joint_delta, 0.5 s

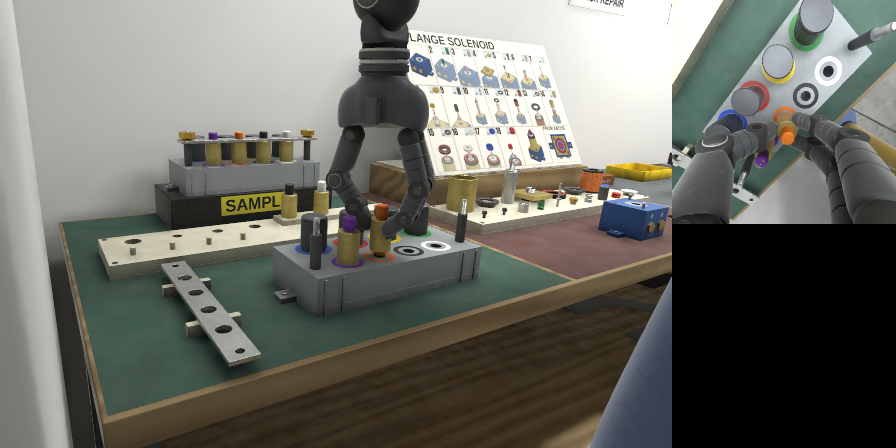R joints 119 18 -109 128 -67 18 -19, 533 20 102, -2 -3 -100, -79 -61 3, 14, tips 0 -19 175, 15 19 178, -15 18 177. Torso joints 605. Base. Camera 55 386 268, 81 -51 -28, -52 -85 4

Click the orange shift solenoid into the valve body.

R486494484499510478500486t500529486i500474489m500477491 B500500500
